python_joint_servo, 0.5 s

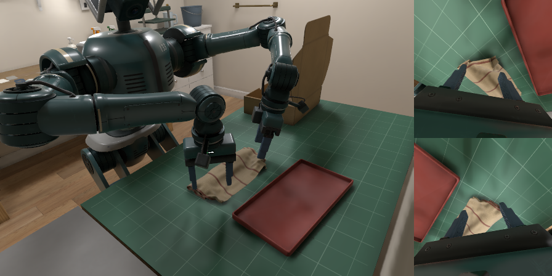R joints 100 33 -102 101 -79 80 -71, 442 -106 59, -6 6 -100, -68 -73 -1, 72. L joints 102 28 -108 90 -66 80 -86, 453 96 61, -20 -10 -97, 60 -80 -4, 72. Torso joints 271. Base. Camera 791 -479 468, -60 63 -49, 75 66 -6
right.servo_j([1.737, 0.584, -1.780, 1.760, -1.372, 1.396, -1.247])
right.gripper.move(0.072)
left.servo_j([1.789, 0.496, -1.882, 1.576, -1.145, 1.389, -1.502])
left.gripper.move(0.072)
torso.move(0.271)
base.move(0.000, 0.000, 0.000)

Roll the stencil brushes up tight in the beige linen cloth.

right.servo_j([1.785, 0.700, -1.811, 1.981, -1.409, 1.293, -0.500])
left.servo_j([1.950, 0.610, -2.013, 1.917, -1.276, 1.182, -0.610])
